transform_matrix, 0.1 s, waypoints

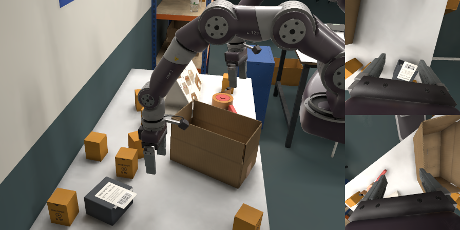R 443 -174 1058, -17 -1 -99, 0 100 -1, 88. L 485 335 968, -7 -1 -100, -27 96 1, 88. Base. Camera 6 1034 1630, 45 -74 -51, -85 -53 3
right matrix: -0.985 0.000 -0.170 0.443 0.001 1.000 -0.005 -0.174 0.170 -0.005 -0.985 1.058; gripper: 0.088
left matrix: -0.960 -0.273 -0.066 0.485 -0.273 0.962 -0.011 0.335 0.067 0.007 -0.998 0.968; gripper: 0.088
base: 0.000 0.000 0.000

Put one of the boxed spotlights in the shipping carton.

right matrix: -0.985 0.000 -0.172 0.444 0.001 1.000 -0.002 -0.174 0.172 -0.002 -0.985 1.059
left matrix: -0.931 -0.364 -0.024 0.501 -0.364 0.931 -0.005 0.389 0.025 0.004 -1.000 0.961
base: 0.000 0.000 -0.001
